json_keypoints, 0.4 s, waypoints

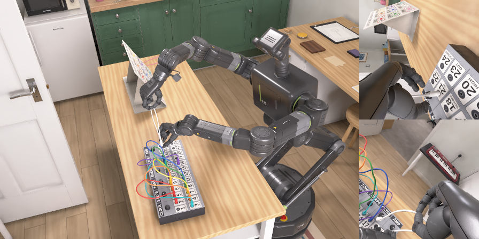R 672 -109 323, 0 0 -100, 100 -1 0, 0, tips 17 39 108, 19 51 108, 6 45 62, -10 43 56, -22 42 51. L 643 -112 108, 58 -17 -80, 28 96 0, 27, tips 15 -26 124, 24 -68 126, 6 -68 125, -10 -40 65, -22 -40 57. Base. Camera 1096 1004 1213, -34 -70 -63, -87 49 -6
{"right": {"points": [672.3, -109.6, 443.2, 662.1, -109.2, 323.2, 682.1, -109.3, 323.2], "thumb": [17.2, 39.1, 107.6], "index": [19.2, 50.5, 108.3], "middle": [6.4, 45.2, 62.5], "ring": [-10.4, 42.6, 56.0], "little": [-22.0, 41.8, 50.9]}, "left": {"points": [572.7, -91.3, 203.8, 649.0, -89.1, 108.3, 636.0, -133.9, 108.4], "thumb": [15.1, -25.9, 124.4], "index": [24.1, -67.6, 125.5], "middle": [6.2, -67.6, 125.2], "ring": [-10.0, -40.1, 64.6], "little": [-21.8, -39.5, 57.3]}, "base": [0.0, 0.0, 0.000]}

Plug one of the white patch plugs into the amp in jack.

{"right": {"points": [659.0, -101.5, 444.1, 648.5, -101.1, 324.1, 669.1, -101.2, 324.1], "thumb": [21.2, 61.7, 91.2], "index": [24.4, 30.8, 91.9], "middle": [6.4, 44.5, 62.7], "ring": [-10.6, 42.8, 55.8], "little": [-21.4, 41.3, 51.4]}, "left": {"points": [507.1, -66.7, 235.8, 584.7, -66.2, 141.6, 572.4, -108.6, 141.7], "thumb": [14.9, -26.5, 124.4], "index": [23.4, -66.1, 125.3], "middle": [6.0, -66.9, 125.1], "ring": [-10.0, -40.1, 65.3], "little": [-21.4, -39.8, 58.6]}, "base": [-0.1, 0.2, 0.000]}
